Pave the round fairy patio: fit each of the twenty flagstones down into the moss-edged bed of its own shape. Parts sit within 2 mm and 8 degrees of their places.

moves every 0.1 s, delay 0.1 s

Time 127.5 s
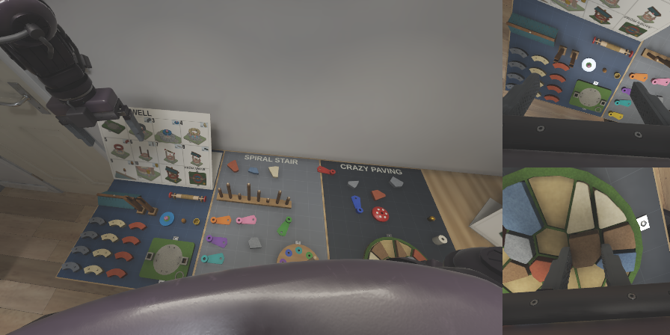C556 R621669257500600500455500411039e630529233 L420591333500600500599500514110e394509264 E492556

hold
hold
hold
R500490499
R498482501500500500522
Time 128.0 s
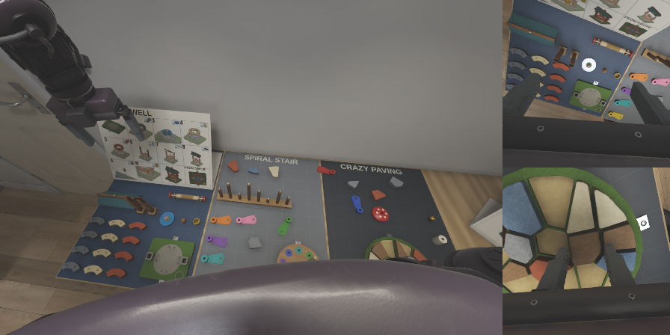C556 R621669257500600500455500411043e630529233 L419591333500600500599500514110e394509264 E492556

R490485513500498500500
R482492527500497500500
R477497538500496500500
R473499544500496500500
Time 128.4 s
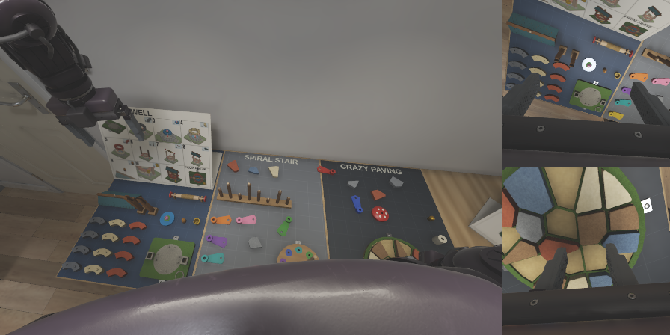C556 R617663264500600500457500410054e630527232 L420591333500600500599500514110e394509264 E492556

R471500545500497500500
R470500544500497500500
R469499544500496500500
R468499543500496500500
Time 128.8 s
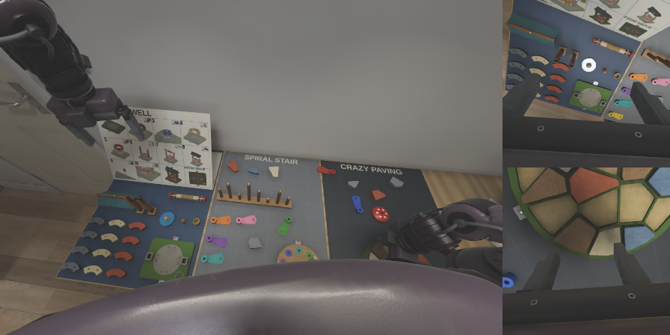C556 R604664283500600500462500408065e633537243 L420591333500600500599500514110e394509264 E492556

R467499542500496500500
R467500541500496500500
R466500541501497500500
R465499541501497500500
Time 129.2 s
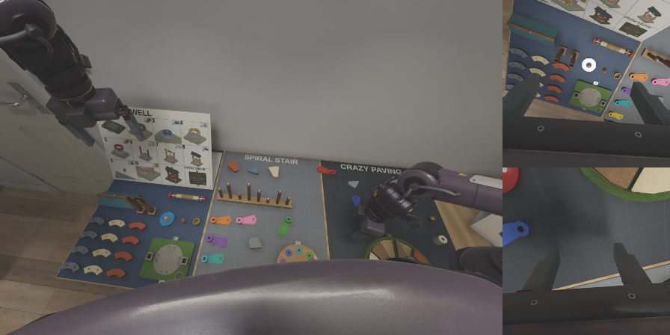C556 R590664303500600500468499405065e633551259 L420591333500600500599500514110e394509264 E492556

R465499539500496499500e481525545
R464499539500496499500
R463499539500496500500
R462499537500496500500
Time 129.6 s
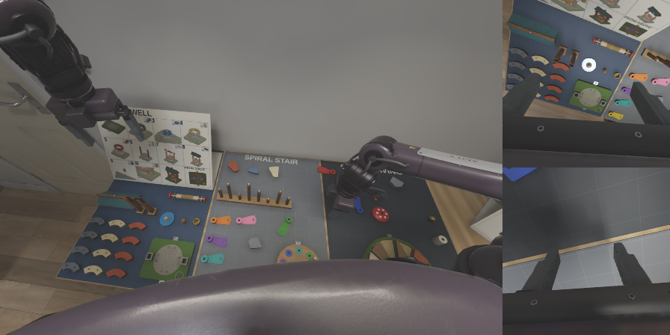C556 R575664321500600500473500404065e625563277 L420591332500600500599500514110e394509263 E492556

R461499537501496500500
R461499535501497500500
R461499535500497500500e461508536
R460499535500496500500e457504536
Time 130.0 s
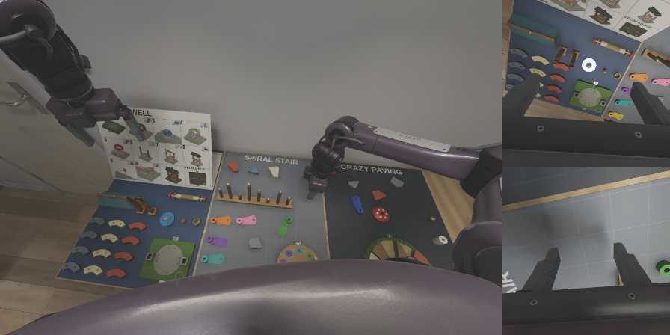C556 R557664338500600500478500402065e611570294 L420591332500600500599500514110e394509263 E492556

R459499534500496500500e454498534
R459499532501496500500e452497530
R465499527501496500500
R473500520501497500500
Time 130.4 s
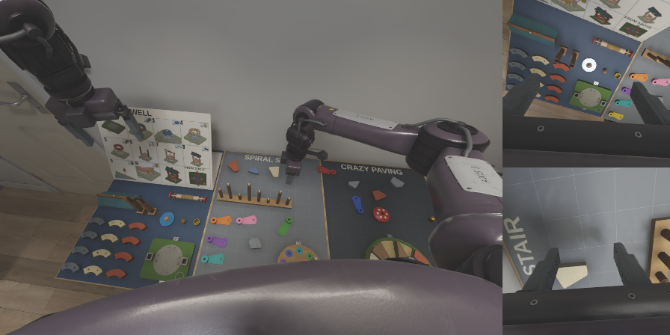C556 R539663353500600500484500401065e592570308 L420591332500600500599500514110e394509263 E492556

R483501512501498500500
R491501507500498500500
R497500503
hold
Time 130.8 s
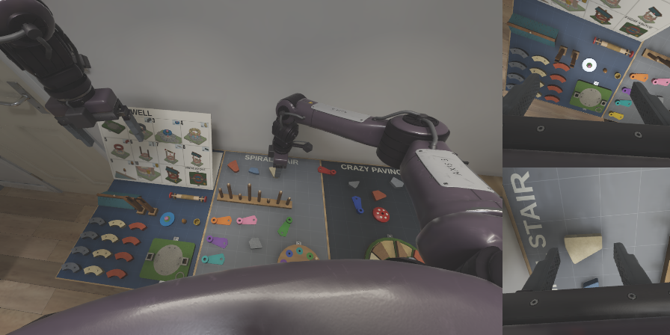C556 R531664360500600500489500401065e581570312 L420591332500600500599500514110e394509262 E492556

hold
hold
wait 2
R501500498
hold
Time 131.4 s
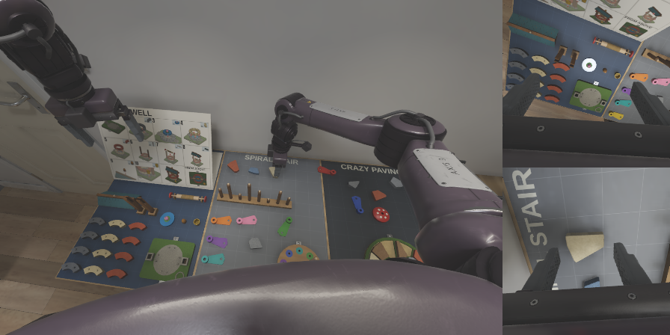C556 R530664361500600500489500401065e580570312 L420591332500600500599500514110e394509263 E492556

hold
hold
R501512500
R501523501
R500520500
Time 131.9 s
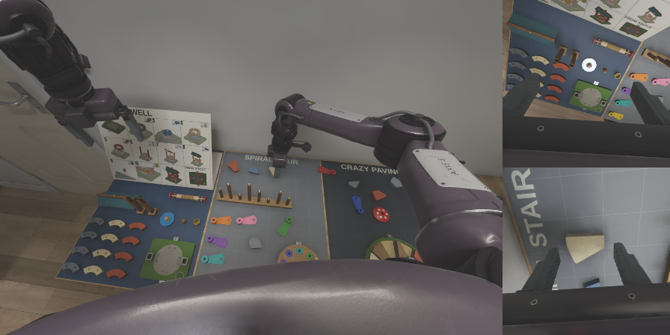C556 R531666361500600500489500401065e580571312 L420591332500600500599500514110e394509263 E492556

R500512499501500500481
R501506498
R501502498
hold
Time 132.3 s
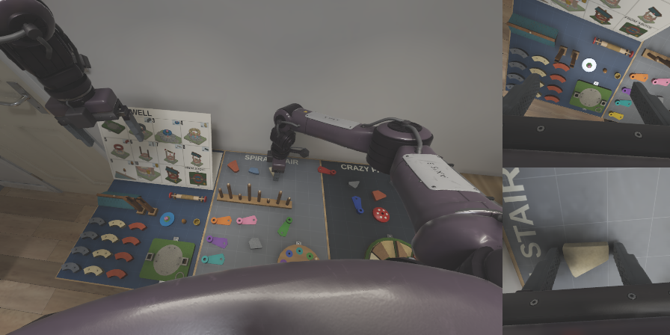C556 R530673361500600500489500401063e578574312 L420591332500600500599500514110e394509262 E492556

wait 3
R501500499500500500490
hold
hold
R500490499
R502481498
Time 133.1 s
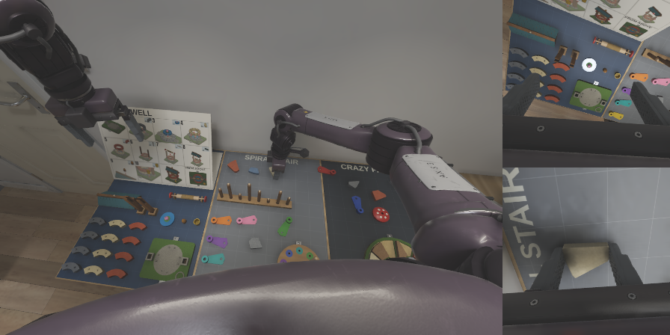C556 R531673361500600500489500401052e577574312 L420591332500600500599500514110e394509263 E492556

R508476492500504501500
R517476483500509501500
R527482474500513500500e536489489
R534491466500516500500e539488485
